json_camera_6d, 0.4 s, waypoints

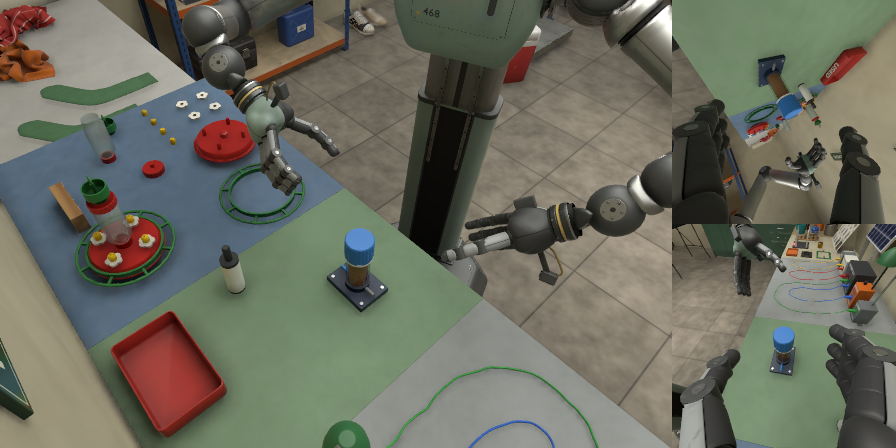R -47 -108 853, 67 74 2, -60 55 -58, 103, tips 0 -62 146, 23 59 147, 0 59 147, -23 59 147. L 226 37 822, -79 24 56, -53 18 -83, 126, tips 0 76 145, 23 -74 147, 0 -74 147, -23 -74 147. Base. Camera 862, 0 -65 -76
{"right": {"position": [-0.047, -0.108, 0.853], "rotation": [0.444, -0.372, -0.815, -0.598, 0.555, -0.579], "gripper": 0.103, "thumb": [0.000, -0.062, 0.146], "index": [0.023, 0.059, 0.147], "middle": [0.000, 0.059, 0.147], "ring": [-0.023, 0.059, 0.147]}, "left": {"position": [0.226, 0.037, 0.822], "rotation": [0.303, 0.953, 0.019, -0.527, 0.184, -0.830], "gripper": 0.126, "thumb": [0.000, 0.076, 0.145], "index": [0.023, -0.074, 0.147], "middle": [0.000, -0.074, 0.147], "ring": [-0.023, -0.074, 0.147]}, "base": [0.000, 0.000, 0.000]}

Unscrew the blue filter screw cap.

{"right": {"position": [-0.024, -0.081, 0.856], "rotation": [0.667, -0.233, -0.707, -0.539, 0.505, -0.674], "gripper": 0.084, "thumb": [0.000, -0.052, 0.146], "index": [0.023, 0.048, 0.146], "middle": [0.000, 0.048, 0.146], "ring": [-0.023, 0.048, 0.146]}, "left": {"position": [0.225, 0.037, 0.824], "rotation": [0.599, 0.483, 0.638, -0.117, 0.842, -0.527], "gripper": 0.126, "thumb": [0.000, 0.076, 0.145], "index": [0.023, -0.074, 0.147], "middle": [0.000, -0.074, 0.147], "ring": [-0.023, -0.074, 0.147]}, "base": [0.000, 0.000, 0.000]}
